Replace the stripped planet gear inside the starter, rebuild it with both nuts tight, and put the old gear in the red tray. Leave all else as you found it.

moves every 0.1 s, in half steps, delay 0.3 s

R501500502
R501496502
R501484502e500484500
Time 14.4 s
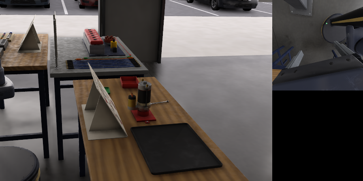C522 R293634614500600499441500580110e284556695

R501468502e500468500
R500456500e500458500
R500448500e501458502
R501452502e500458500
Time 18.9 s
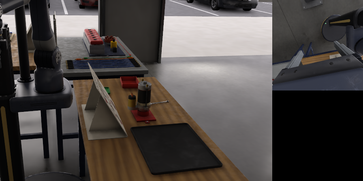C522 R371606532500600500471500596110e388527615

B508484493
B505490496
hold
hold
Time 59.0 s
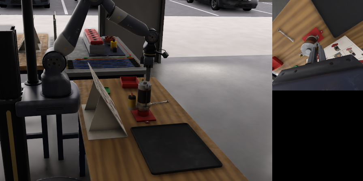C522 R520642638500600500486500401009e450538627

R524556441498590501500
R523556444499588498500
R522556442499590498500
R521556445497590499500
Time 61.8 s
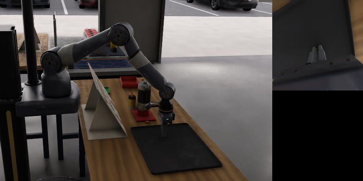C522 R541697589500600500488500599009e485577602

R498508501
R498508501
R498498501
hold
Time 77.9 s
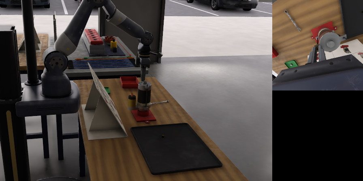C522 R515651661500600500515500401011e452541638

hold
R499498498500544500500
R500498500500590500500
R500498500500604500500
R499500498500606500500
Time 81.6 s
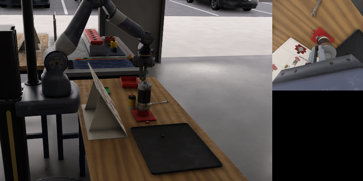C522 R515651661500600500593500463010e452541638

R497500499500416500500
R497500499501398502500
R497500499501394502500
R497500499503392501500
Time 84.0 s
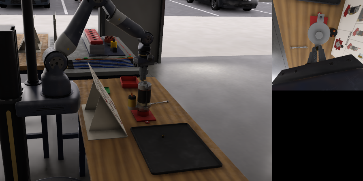C522 R515651661500600500426500433009e452540638

R497500499501402502500
R497500499501438502500
R497500499500478500510
R497500499500496500508
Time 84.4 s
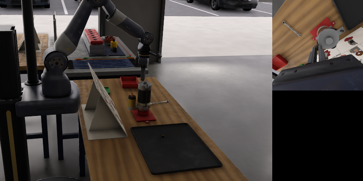C522 R515651661500600500496500400009e452540638

R500498500
hold
hold
hold
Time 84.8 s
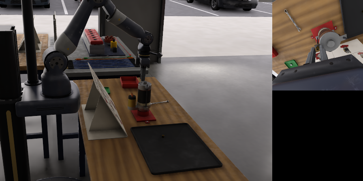C522 R514651661499600500515500401017e452541638

R499498498500544500500
R499498498500590500500
R499500498499606498500
R499500498499606498500
R497498499500606500500
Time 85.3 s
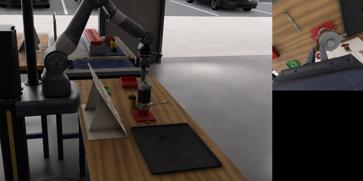C522 R514651661499600500502500400017e452541638

R497498499500606500500
R499500498498608501500
R499500498498604501500
R499498498500606500500
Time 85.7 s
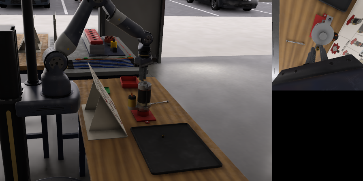C522 R515651661500600500430500429017e452540638

R497498499500606500500
R497498499500606500500
R499500498498606501500
R499500498498606501500
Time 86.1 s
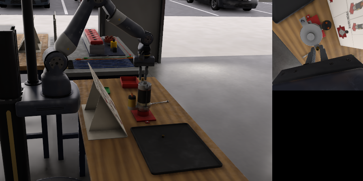C522 R515651661500600500400500502017e452540638

R499500498500608500500
R497498499500606500500
R499498498500606500500
R499498498499606498500
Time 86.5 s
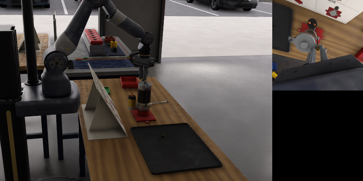C522 R515651661500600500432500574017e452541638

R499498498498608501500
R497498499500608500500
R499500498500606500500
R499498498500606500500
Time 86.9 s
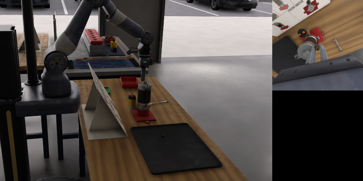C522 R515651661500600500506500600017e452540638

R499500498498608501500
R497498499498606501500
R498498501499606498500
R500498500499606498500
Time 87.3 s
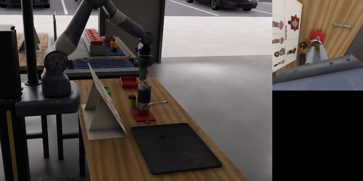C522 R515651661500600500576500564017e452541638

R499500498500598500500
R499500498500562500500
hold
hold
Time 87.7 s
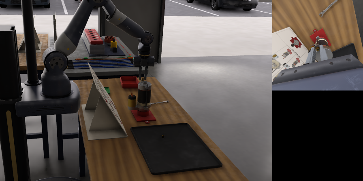C522 R515651661500600500600500500017e452541638

R497498499500500500500
hold
hold
R499500498500500500483
hold
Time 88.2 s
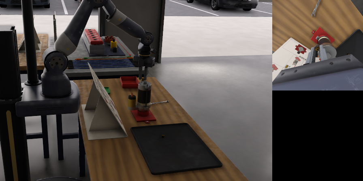C522 R515651661500600500593500463017e452541638

hold
hold
R497498499500492500500
R497498499500454500500
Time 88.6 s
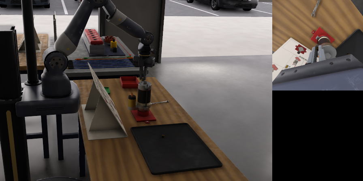C522 R515651661500600500593500463010e452541638

R497498499502416499500
R497498499503396501500
R497498499501394502500
R499498498500394500500
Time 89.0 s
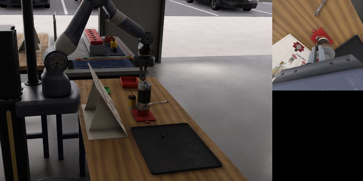C522 R515651661500600500599500485009e452541638

R499498498502394499500
R499498498502394499500
R499498498500394500500
R499498498500394500500
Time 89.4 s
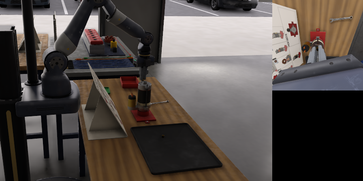C522 R515651661500600500579500561009e452541638

R499498498500394500500
R499498498500394500500
R500498500500394500500
R500498500502394499500
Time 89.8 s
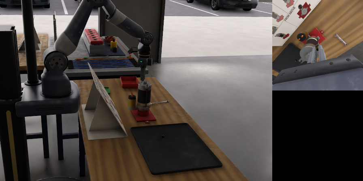C522 R514651661500600500511500599009e452540638

R500498500502394499500
R500498500502392499500
R500498500500394500500
R498498501500394500500
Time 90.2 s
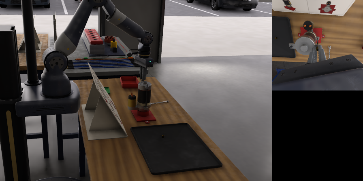C522 R515651661500600500436500577009e452540638

R498498501502392499500
R498498501503392501500
R498498501502394499500
R498498501502394499500
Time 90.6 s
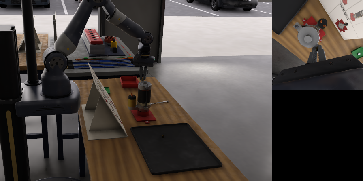C522 R515651661500600500400500507009e452540638

R498498501500394500500
R498498501500396500500
R497498499503394501500
R497498499503394501500
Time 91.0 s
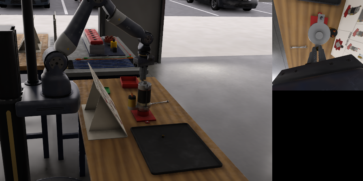C522 R515651661500600500426500433009e452540638

R497498499500402500500
R497498499500438500500
hold
hold
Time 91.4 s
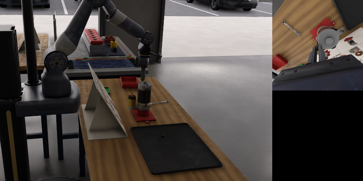C522 R515651661500600500496500400009e452540638

hold
R497498499500500500510
R497498499500500500508
hold
hold
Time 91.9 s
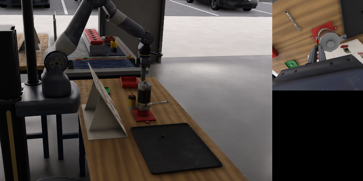C522 R515651661500600500514500401009e452540638

R499500498500524500500
R499500498500566500500
R499498498500596500500
R497498499500606500500
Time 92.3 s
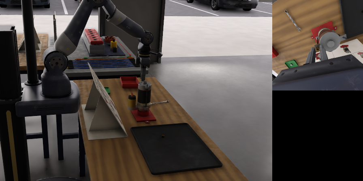C522 R515651661500600500515500401017e452540638

R497498499500608500500
R499498498500606500500
R499500498498606501500
R499500498498606501500
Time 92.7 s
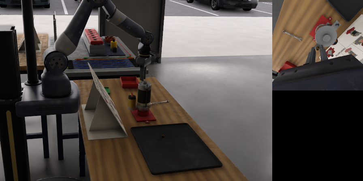C522 R514651661500600500453500412017e452540638

R499498498497606499500
R499498498499606498500
R498500501500606500500
R497500499500608500500
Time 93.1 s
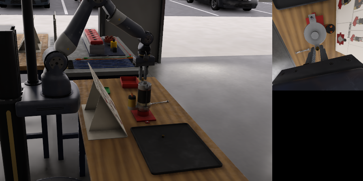C522 R515651661500600500404500473017e452540638

R499498498500608500500
R499498498500608500500
R499498498500608500500
R497498499500606500500
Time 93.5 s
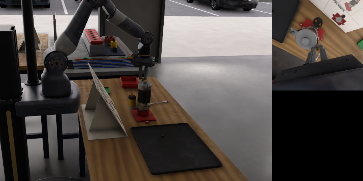C522 R515651661500600500413500550017e452540638

R497498499500606500500
R499500498498608501500
R499500498498606501500
R499500498500606500500
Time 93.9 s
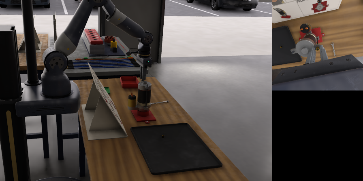C522 R515651661500600500476500597017e452540638

R497498499500608500500
R499498498500606500500
R500498500499606498500
R499498498499606498500
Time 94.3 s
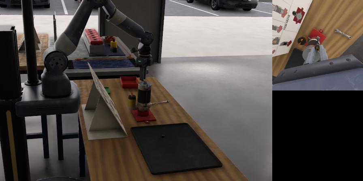C522 R515651661500600500553500584017e452541638

R497498499500606500500
R497500499500606500500
R499500498498582501500
R499498498500540500500
